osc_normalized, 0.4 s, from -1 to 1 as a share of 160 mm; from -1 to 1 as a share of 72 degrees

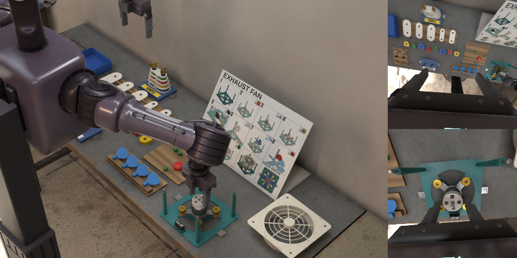R 338 -329 91, 0 0 -100, -8 -100 0, 56. L 510 114 467, 0 0 -100, 0 -100 0, 110. Base. Camera -576 -1173 1452, 55 52 -65, 68 -73 -1

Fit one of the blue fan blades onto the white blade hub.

[-0.073, 0.380, 0.244, 0.000, 0.015, 0.000, 0.61, -0.002, -0.002, 0.001, 0.000, 0.000, 0.000, -1.00, 0.000, 0.000, 0.000]
